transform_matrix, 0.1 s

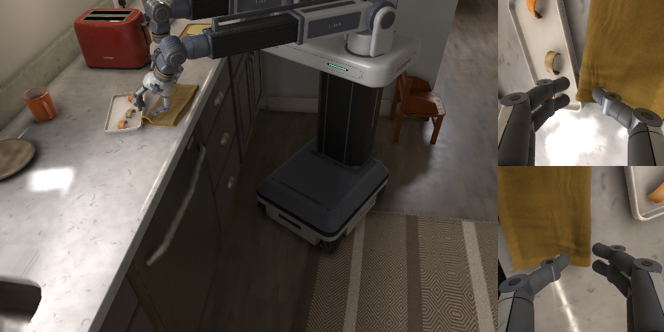R 578 -314 965, 4 -6 -100, 52 -85 7, 27, tips 0 -22 145, 12 22 146, -12 21 146. L 739 -219 965, 27 -46 -84, -43 72 -54, 27, tips 0 22 145, 12 -21 146, -12 -21 146. Camera 1281 789 1682, -51 -53 -68, -67 74 -7
right matrix: 0.856 0.516 0.043 0.578 0.517 -0.854 -0.060 -0.314 0.006 0.073 -0.997 0.965; gripper: 0.027; thumb: 0.000 -0.022 0.145; index: 0.012 0.022 0.146; middle: -0.012 0.021 0.146
left matrix: -0.859 -0.433 0.272 0.739 -0.512 0.724 -0.463 -0.219 0.003 -0.537 -0.844 0.965; gripper: 0.027; thumb: 0.000 0.022 0.145; index: 0.012 -0.021 0.146; middle: -0.012 -0.021 0.146

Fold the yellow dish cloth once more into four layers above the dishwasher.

right matrix: 0.796 0.602 0.059 0.578 0.605 -0.794 -0.057 -0.315 0.013 0.081 -0.997 0.984; gripper: 0.040; thumb: 0.000 -0.029 0.145; index: 0.012 0.028 0.146; middle: -0.012 0.028 0.146
left matrix: -0.859 -0.425 0.286 0.738 -0.512 0.708 -0.486 -0.209 0.004 -0.564 -0.826 0.981; gripper: 0.026; middle: -0.012 -0.022 0.147
